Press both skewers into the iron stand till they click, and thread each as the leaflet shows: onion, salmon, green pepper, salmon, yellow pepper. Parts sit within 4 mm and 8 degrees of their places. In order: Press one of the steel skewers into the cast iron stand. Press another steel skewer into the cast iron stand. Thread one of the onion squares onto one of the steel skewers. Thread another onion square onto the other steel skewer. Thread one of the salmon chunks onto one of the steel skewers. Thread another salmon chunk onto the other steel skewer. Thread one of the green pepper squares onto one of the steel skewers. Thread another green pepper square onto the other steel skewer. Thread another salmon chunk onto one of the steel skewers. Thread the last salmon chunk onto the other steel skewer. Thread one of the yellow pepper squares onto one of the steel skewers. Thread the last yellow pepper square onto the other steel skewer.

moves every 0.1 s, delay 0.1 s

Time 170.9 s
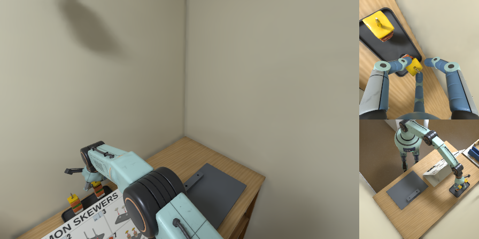C527 R397648387463587533525475594032t500474646i518511645m478513646e482575308

hold
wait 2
Rt500502500m501498500
Rt500501500m501500500
Rt500498500i502501500m498501500
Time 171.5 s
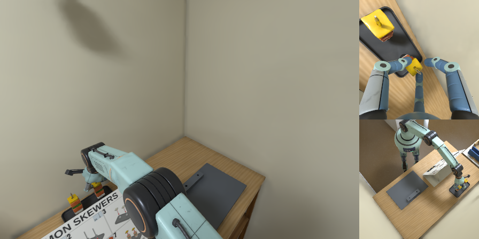C527 R397648387463587533525475594033t500474646i518511645m478513646e481575308

Rt500495500i504502500m496502500
Rt500489500i512507501m490505500
Rt500490500i512507501m491505500
Rt500494500i510505501
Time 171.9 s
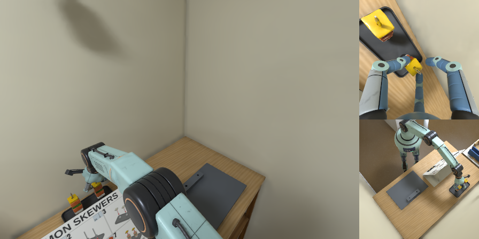C527 R397648387463587533525475594043t500468647i522513645m474516647e481575308

Rm497501500
Ri503501500
hold
R500494500i501501500
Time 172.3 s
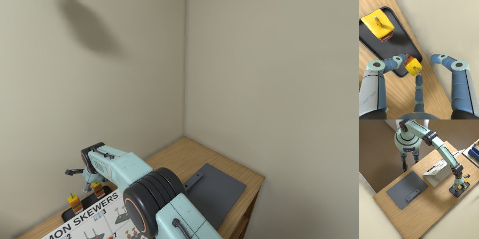C527 R397648387463587533525475594059t500462647i532518646m467519647e481575308

R500482500
R501470500
R504463500499500499500
R514464499497500496500
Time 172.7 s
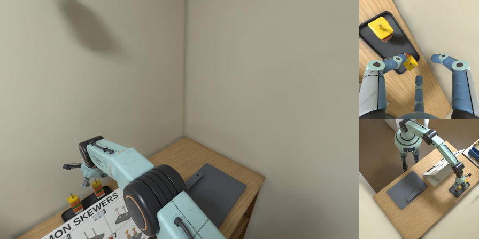C527 R397639387463587533525475594059t500462647i533519646m467519647e482572308

R529473499494500492500
R538481499491500490500
R543487498490500488500
R543490498490500488500
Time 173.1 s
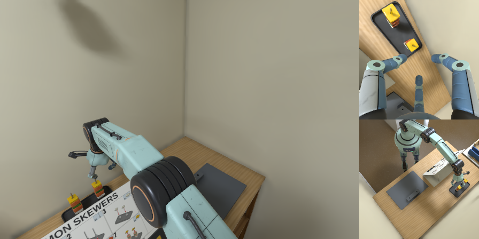C527 R410628386473593524522482596059t500462647i533519646m467519647e486567308

R544491498490500488500
R539492498491501489500
R531494498493501491500
R519497499495500494500
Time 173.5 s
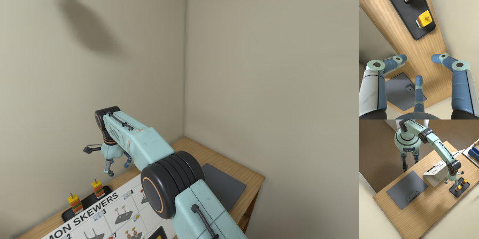C527 R428624385489599512521491597059t500462647i533519646m467519647e490565311

R509499499
hold
hold
hold
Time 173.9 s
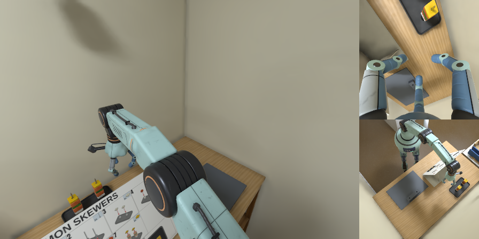C527 R431624385492599509520493598059t500462647i533519646m467519647e491566312

hold
hold
hold
hold
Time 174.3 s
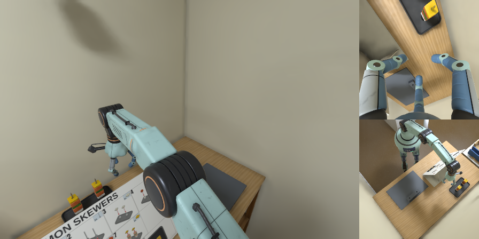C527 R431624385492599509520493598059t500462647i533519646m467519647e491566312

hold
hold
hold
hold
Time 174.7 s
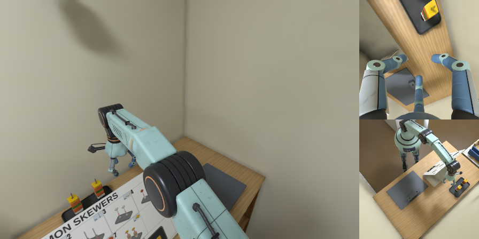C527 R431624385492599509520493598059t500462647i533519646m467519647e491566312

done
